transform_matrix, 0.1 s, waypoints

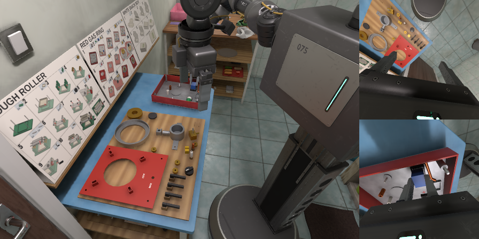R 171 -676 56, 12 17 -98, -82 57 -1, 29. L 454 -47 487, 0 0 -100, 0 100 0, 110. Base. Camera 621 331 779, -24 -69 -69, -94 33 0
right matrix: -0.553 -0.824 0.125 0.171 -0.806 0.567 0.173 -0.676 -0.213 -0.005 -0.977 0.056; gripper: 0.029
left matrix: -1.000 0.000 0.000 0.454 0.000 1.000 0.001 -0.047 0.000 0.001 -1.000 0.487; gripper: 0.110
base: 0.000 0.000 0.000

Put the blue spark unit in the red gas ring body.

right matrix: -0.550 -0.826 0.125 0.171 -0.808 0.564 0.171 -0.677 -0.212 -0.007 -0.977 0.044; gripper: 0.000
left matrix: -1.000 0.000 -0.001 0.455 0.000 1.000 0.001 -0.047 0.001 0.001 -1.000 0.487
base: 0.000 0.000 0.001
